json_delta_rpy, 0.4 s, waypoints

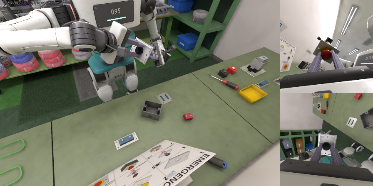R 358 -4 347, -27 82 -51, 1 -53 -85, 35. L 346 38 322, 25 -82 52, -76 16 63, 41. Base. Camera 782 -267 638, -54 36 -76, 53 85 3

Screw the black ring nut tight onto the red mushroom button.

{"right": {"position": {"x": 0.8, "y": 0.0, "z": 1.0}, "rotation": {"roll": -24.4, "pitch": 34.7, "yaw": -34.1}, "grip": 0.21}, "left": {"position": {"x": -1.8, "y": 0.1, "z": 0.3}, "rotation": {"roll": 3.7, "pitch": -41.3, "yaw": 24.3}, "grip": 0.23}}
